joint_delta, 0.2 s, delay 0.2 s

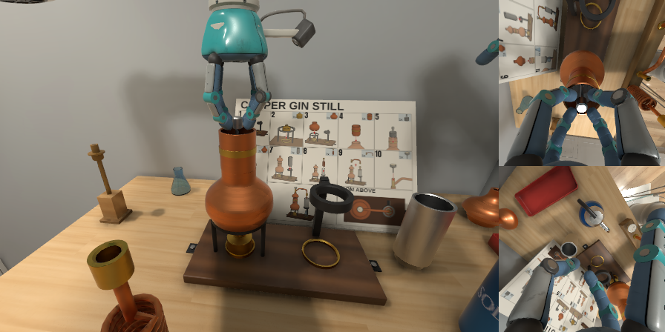R joints 95 36 -66 79 98 -101 -57, 500 -101 331, -1 0 -100, -51 86 0, 13, tips 0 -13 123, 95 0 110, 0 13 123, -96 0 109. L joints 80 64 -64 117 -83 92 -29, 404 224 264, 1 0 -100, -17 -99 0, 25, tips 0 20 123, 18 0 123, 0 -19 123, -19 0 122. Torso joints 457. Base. Head 32 24. Camera 155 49 325, 77 48 -41, 53 -85 0

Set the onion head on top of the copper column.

R500500500500500500500499t500500500i502500498m500500500r500500500 L502500502499503502500507t500503500i504500501m500496501r496500501 B500500500
